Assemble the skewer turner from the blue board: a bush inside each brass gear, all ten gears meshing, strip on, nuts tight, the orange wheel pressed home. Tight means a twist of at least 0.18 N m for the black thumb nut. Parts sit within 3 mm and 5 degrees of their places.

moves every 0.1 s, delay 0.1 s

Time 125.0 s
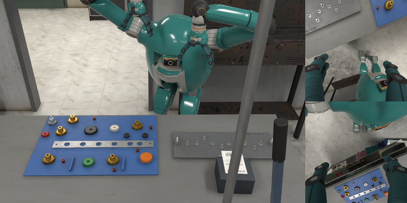C534 R476646617499600500591501459126t500425646i512574647m488574647e414611650 L543658560500600500409500541126t500575645i512426647m488426647e615621570

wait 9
R498501501 Lt500499500i500501500m500501500
R490505503 L500498500t500491500i500509500m500509500
R479511507 L500496500t500488500i500512500m500512500
R463520513 Lt500489500i500511500m500511500
R450527517 Lt500492500i500511500m500511500
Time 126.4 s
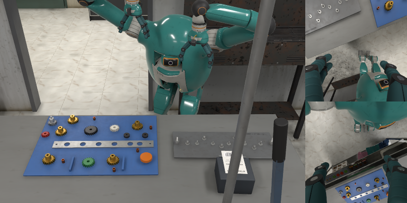C534 R467650621500600500591501459126t500425646i512574647m488574647e407617657 L544657560500600500409500541109t500564646i512437647m488437647e614621571

R440532520e468536555 Lt500493500i500511500m500511500
R436534522 Lt500494500i500511500m500511500
R439532522 Lt500494500i500511500m500511500
R445530520500500501500 Lt500494500i500511500m500511500
R459523515 Lt500493500i500511500m500511500
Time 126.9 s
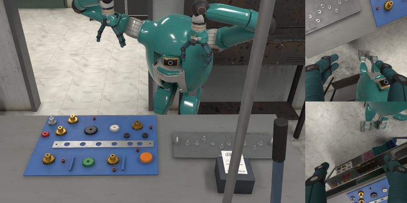C534 R435668632500600500591500459126t500425646i512574647m488574647e395637688 L543657560500600500409500541084t500555646i512453647m488453647e615621571

R472515510 Lt500492500i500511500m500511500
R486507504 Lt500491500i500512500m500512500
R495502501 Lt500491500i500512500m500512500
Lt500491500i500512500m500512500
Lt500491500i500513500m500513500
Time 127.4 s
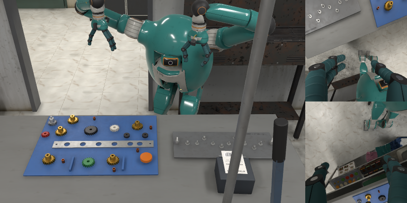C534 R427672635500600500591501459126t500425646i512574647m488574647e396640696 L543657560500600500409500541055t500542646i512470647m488470647e615621571

Lt500489500i500506500m500506500
Lt500488500i500506500m500506500
Lt500487500
Lt500496499i500504499m500504499
Lt500488496i500511497m500511497
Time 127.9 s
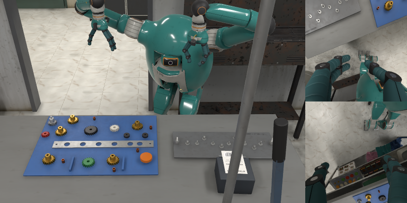C534 R427672635499600500591501459126t500425646i512574647m488574647e396640696 L543657560500600500409500541030t500526646i512479647m488479647e614621571

Lt500496499i500502499m500502499 B501499500
Lt500489497i500505498m500505498 B503497501
Lt500502501i500496501m500496501 B506493502
Lt500502501i500495501m500495501 B510489504
Lt500504502 B514485505
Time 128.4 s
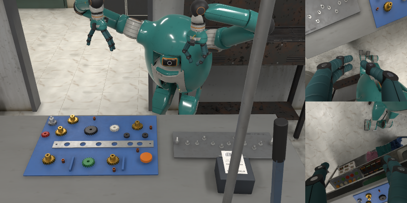C534 R424672633499600500591501459126t500425646i512574647m488574647e392640694 L541656559500600500408500540021t500521644i512482646m488482646e612621570

Li500497501m500497501 B518482506
B521478506
B523475508
B526472509
B529469510
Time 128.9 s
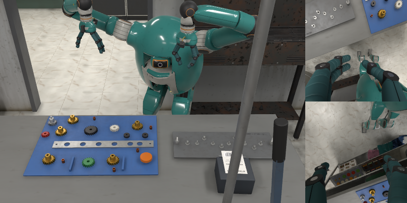C534 R409672625499600500592501462126t500425646i512574647m488574647e376640685 L528656554500600500407500538026t500522645i512479647m488479647e598621566

R500500499 B531467510
B533465511
B534465511
B535463512
B535462512
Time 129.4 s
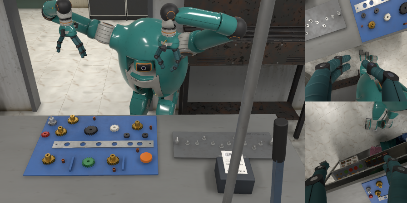C534 R387672610499600500594501466126t500425646i512574647m488574647e351640669 L508657545500600500406500534026t500522645i512479647m488479647e578621560

B536462512
B536462512
B536462512
B535463511
B534465511
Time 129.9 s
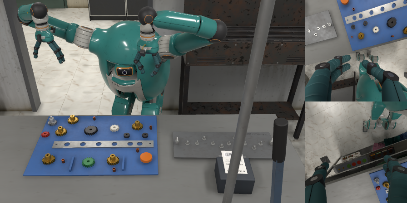C534 R363672594499600500595501470126t500425646i512574647m488574647e324640652 L487657534500600500405500530026t500522645i512479647m488479647e556621553

B532466511
B530468510
B528470509
B525473509
B522476508
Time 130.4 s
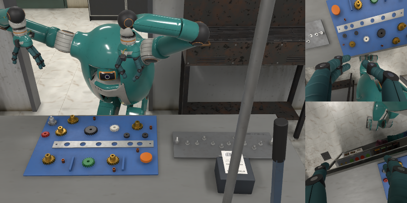C534 R344672580499600500596501474126t500425646i512574647m488574647e303640636 L470657525500600500403500526026t500522645i512479647m488479647e539621546

B520480507
B516483505
B513486504
B509490503
B506494502
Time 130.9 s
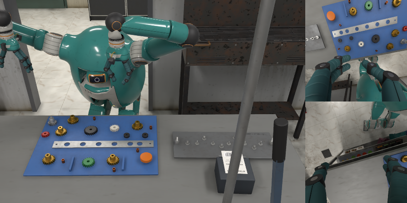C534 R334672573499600500597501476126t500425646i512574647m488574647e293640628 L461657520500600500403500524026t500522645i512479647m488479647e530621543

hold
hold
hold
hold
hold
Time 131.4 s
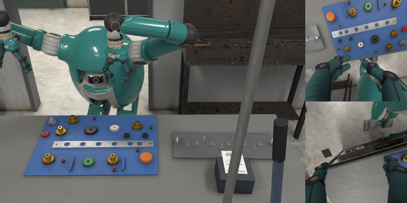C534 R334672572499600500597501476126t500425646i512574647m488574647e292640627 L461656520500600500403500524026t500522645i512479647m488479647e529621542

hold
hold
L499501500
L493503501
L485507503
L471514505500497500500
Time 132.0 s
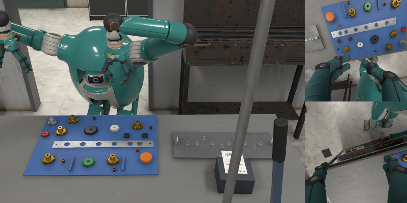C534 R334672572499600500597501476126t500425646i512574647m488574647e292640627 L459657520500600500403500524026t500522645i512479647m488479647e527620541

L458520507500494500500
L450524508500492500500e461495477
L446525509500491500500e456495478
L446525509500490501500e453494482
L446525509500490501500e450494485
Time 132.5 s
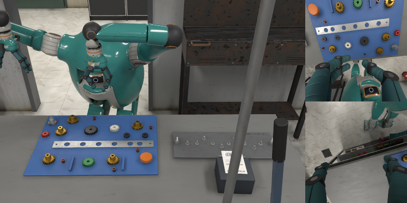C534 R334672572499600500597501476126t500425646i512574647m488574647e292640627 L434669524501600500401501511026t500522645i512479647m488479647e506617530

L446524509500490501500e448496488
L445523508500490501500e446499491
L443521509500490500500e443500495
L442518509499490501500
L443518509499490501500
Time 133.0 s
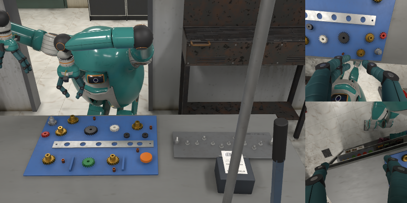C534 R334672572499600500597501476126t500425646i512574647m488574647e292640627 L404682529501600501400501493026t500522645i512479647m488479647e475616526

L447523508499491501500
L463534505500492501500
L480542503500493501500e476515498
L493536500
L499523500
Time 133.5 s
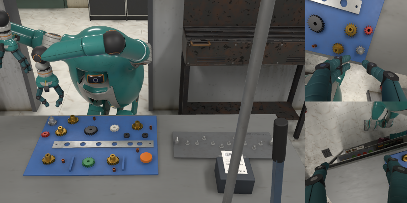C534 R334672572499600500597501476126t500425646i512574647m488574647e292640627 L384699532500600500403501478026t500522645i512479647m488479647e456623526

L500511500
hold
L500500500500499500500
hold
L501499500500500500500
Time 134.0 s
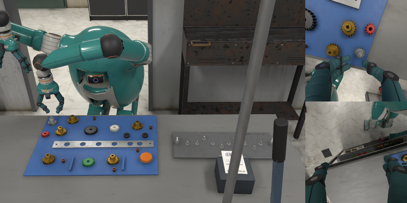C534 R334672572499600500597501476126t500425646i512574647m488574647e292640627 L383703532500600500403500477026t500522645i512479647m488479647e456624526

hold
L500500500
hold
L499501500
L497506498
L494512496
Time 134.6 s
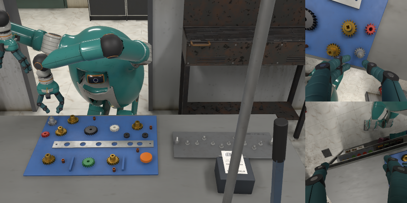C534 R334672572499600500597501476126t500425646i512574647m488574647e292640627 L383703532500600500403500477026t500522645i512479647m488479647e455625525

L493516495
L494517495
L496517497
L498513498
L499510499
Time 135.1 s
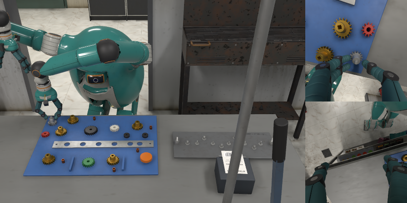C534 R334672572499600500597501476126t500425646i512574647m488574647e292640627 L380712530500600500403500477026t500522645i512479647m488479647e452630524

L500506500
L500503500
hold
hold
hold
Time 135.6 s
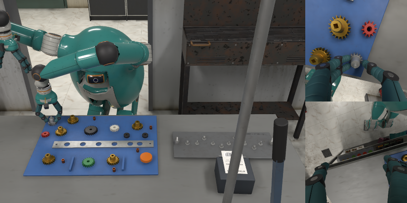C534 R334672572499600500597501476126t500425646i512574647m488574647e292640627 L380714530500600500403500477026t500522645i512479647m488479647e451631524

Lt500495500i500505500m500505500
hold
Lt500495500i500505500m500505500
Lt500495500i500505500m500505500
Lt500495500i500505500m500505500
Lt500497499i500503499m500502499
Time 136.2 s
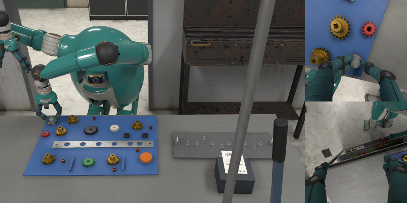C534 R334672572499600500597501476126t500425646i512574647m488574647e292640627 L380714530500600500403500477014t500516646i512484647m488485647e451631524

Lt500492496i500507497m500506497
Lt500486493i500511495m500511495
Lt500485493i500512495
Lt500485494i500512495m500512496
hold
hold
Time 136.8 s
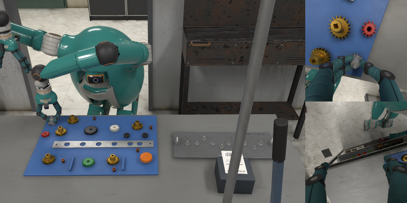C534 R334672572499600500597501476126t500425646i512574647m488574647e292640627 L380714530500600500403500477011t500515645i512486646m488486646e451631524

L500491500
L501481500
L506466499500498500500t500490496i500508497m500508497
L514458497500496500500i500509497
L533467492500492500500t500488495i500510496m500510496e536477501
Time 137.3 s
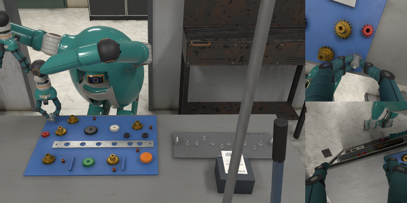C534 R334672572499600500597501476126t500425646i512574647m488574647e292640627 L382704530500600500403500475012t500515645i512486646m488486646e456625525

L552482488500488500500t500486494i500512496m500511496e551480498
L561494486501486500500i500512495e558488496
L563498485501484499500m500511495e559494498
L562500486500483499500e559497502
L562500486500482499500e560499507
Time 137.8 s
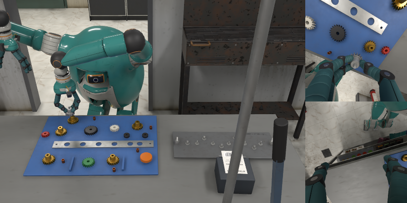C534 R334672572499600500597501476126t500425646i512574647m488574647e292640627 L411697522500600500412500452011t500515645i512486646m488486646e487619524

L562500486501482500500e560502511
L562500486501482500500e559506514
L561500486500483499500e557508518
L561500486500482499500e555513521
L561500486500482499500e554519523
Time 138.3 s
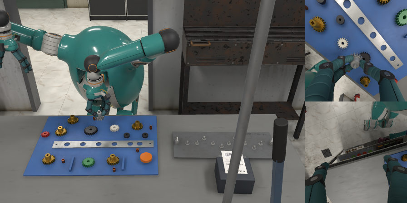C534 R334672572499600500597501476126t500425646i512574647m488574647e292640627 L445697514500600500433500426011t500515645i512486646m488486646e520623533

L561499485500483499500e551525524
L561500484500483499500e546524527
L561500484500482500500
L560499485500482500500
L560500485500483499500
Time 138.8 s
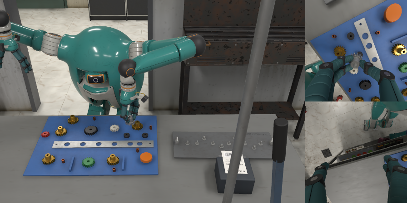C534 R334672572499600500597501476126t500425646i512574647m488574647e292640627 L479697506499600500461500408011t500515645i512486646m488486646e544636549

L561500483500483499500
L561500483500483499500
L562499483500485499500
L561500484500487499500
L559501485499490499500
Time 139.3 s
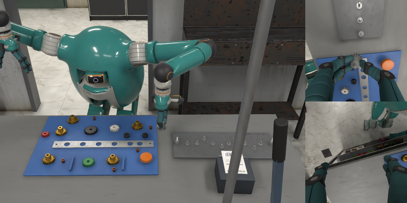C534 R334672572499600500597501476126t500425646i512574647m488574647e292640627 L512697498499600500491500400011t500515645i512486646m488486646e554645562

L552502486499494499500
L534506491
L517510495
L506507498
L501502499
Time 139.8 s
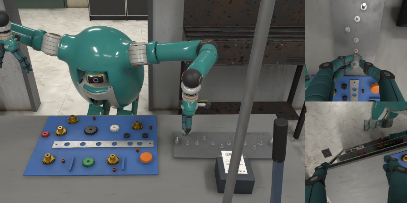C534 R334672572499600500597501476126t500425646i512574647m488574647e292640627 L532700493499600500498500400011t500515645i512486646m488487646e556647565

hold
hold
hold
hold
hold
L500506501
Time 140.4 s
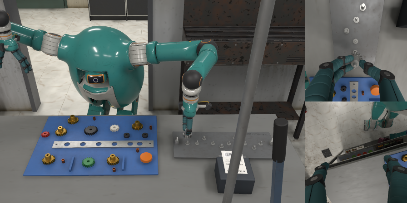C534 R334672572499600500597501476126t500425646i512574647m488574647e292640627 L532700493500600500498500400011t500515645i512486646m488487646e556647565

L501512501501500499500
L502514501
L502512500501500499500
L501508500
hold
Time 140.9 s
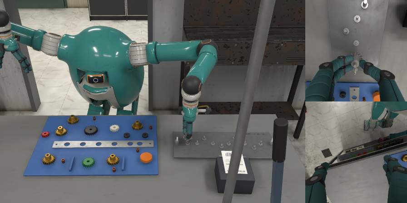C534 R334672572499600500597501476126t500425646i512574647m488574647e292640627 L533707493501600501498501400011t500515645i512486646m488487646e556647564

hold
hold
Lt500485493i500511496m500510496
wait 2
L500500500
L501502500
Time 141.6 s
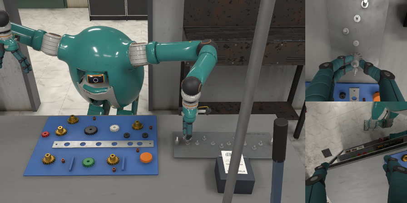C534 R334672572499600500597501476126t500425646i512574647m488574647e292640627 L533707493501600501498501400011t500515645i512486646m488487646e556647564

L501504500
L501504500
L500505500
L499505500
L500505500
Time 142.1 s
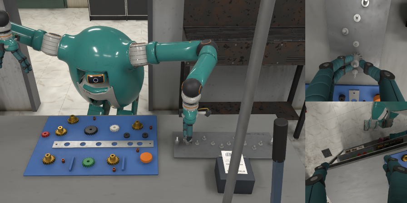C534 R334672572499600500597501476126t500425646i512574647m488574647e292640627 L533709493502600501498501400011t500515645i512486646m488486646e556647564

L500505500
L500505500
L500505500
L500506501
L500500500
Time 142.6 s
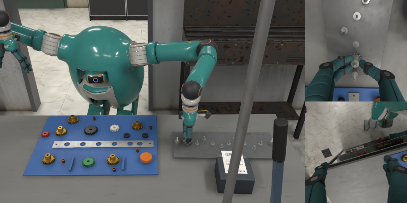C534 R334672572499600500597501476126t500425646i512574647m488574647e292640627 L533711493502600501498501400011t500515645i512486646m488487645e556647564

hold
hold
hold
hold
L500500500
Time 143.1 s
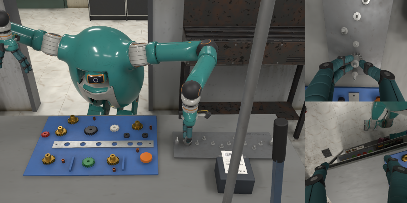C534 R334672572499600500597501476126t500425646i512574647m488574647e292640627 L533711493502600501498501400011t500515645i512486646m488487646e556647564

Lt500487495i500510497m500509498
Lt500495498i500504499m500504499
Lt500501500i500499500m500499500
Lt500502500i500498500m500498500
L500501500t500503500i500497500m500497500
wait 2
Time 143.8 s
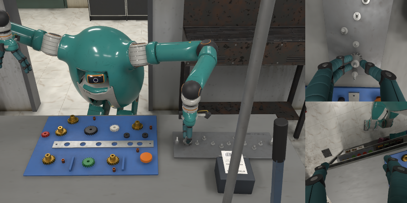C534 R334672572499600500597501476126t500425646i512574647m488574647e292640627 L533711493502600501498501400018t500519645i512483646m488483646e556647564

hold
L500499500i500499500m500499500
L500493500t500501500m500498500
L499484500i500498500
L486477497t500502500
L468473493m500499500
L450481490
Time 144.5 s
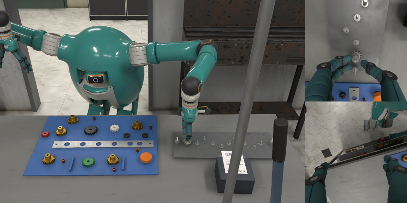C534 R334672572499600500597501476126t500425646i512574647m488574647e292640627 L529704493501600501498501400021t500520645i512481647m488481646e554645561

L439492488
L433499487
L433500486e469485461
L433500487e464483462
L433499486
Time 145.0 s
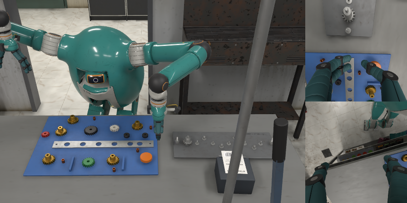C534 R334672572499600500597501476126t500425646i512574647m488574647e292640627 L495700486502600501498501400023t500521645i512481647m488481646e539637541

L433500486
L433500486
L434500486499499501500
L433500486e447495473
L432500486e442496476
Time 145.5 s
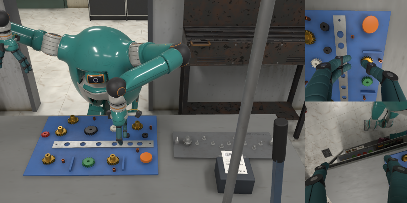C534 R334672572499600500597501476126t500425646i512574647m488574647e292640627 L458700478501600501499501400023t500521645i512481647m488481646e513634523

L432499485e439500480
L434500485499500501500
L433500485
L436501486498500500500
L441505488
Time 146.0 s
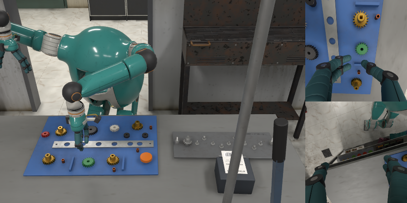C534 R334672572499600500597501476126t500425646i512574647m488574647e292640627 L421700471500600501499501400023t500521645i512481647m488481646e478637515

L460511492
L483516496
L497513497499500501500
hold
L501500500
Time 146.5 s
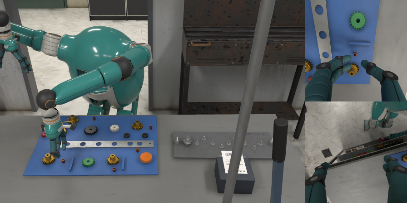C534 R334672572499600500597501476126t500425646i512574647m488574647e292640627 L407706468500600500499500400023t500521645i512481647m488481646e466643515

hold
hold
hold
L501506501i500501500
L501513502t500494499i500505499m500504499
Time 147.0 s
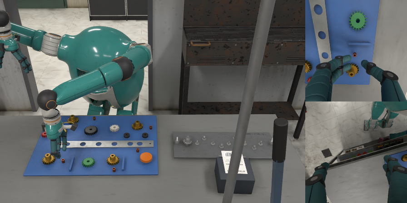C534 R334672572499600500597501476126t500425646i512574647m488574647e292640627 L407707468500600500499500400023t500521645i512481647m488481646e466643514

L501518502t500498500i500502500m500502500
L501518501t500494498i500505498m500505498
L501517500t500501501i500500501m500500501
L500514501t500495499i500504499m500503499
L499511501t500491497i500507498m500506498
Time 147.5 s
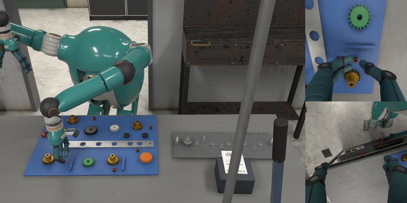C534 R334672572499600500597501476126t500425646i512574647m488574647e292640627 L408716469500600500499500400015t500516645i512484646m488484646e467647513

L500507500t500502501i500499501m500499501
Li500496501
hold
L500500500t500503501
Lm500499500
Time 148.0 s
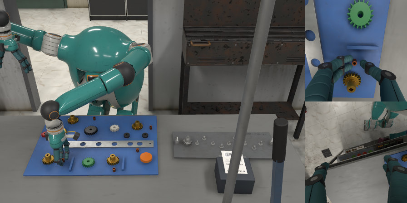C534 R334672572499600500597501476126t500425646i512574647m488574647e292640627 L408718469500600500499500400017t500518646i512483646m488483647e467648513

Lt500496500i500504500m500505500
Lt500495500
Lt500495500i500505500m500505500
Lt500495500i500505500m500506500
Lt500495500i500505500m500506500
Lt500495500i500505500m500506500
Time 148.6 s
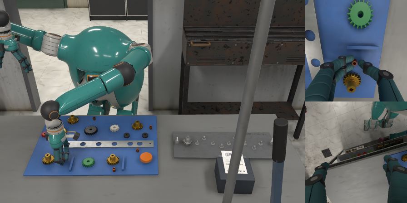C534 R334672572499600500597501476126t500425646i512574647m488574647e292640627 L408718469500600500499500400005t500512646i512489647m488490647e467648513

Lt500495500i500505500m500505500
Lt500498499i500502499m500502499
Lm500500499
hold
Lm500499500
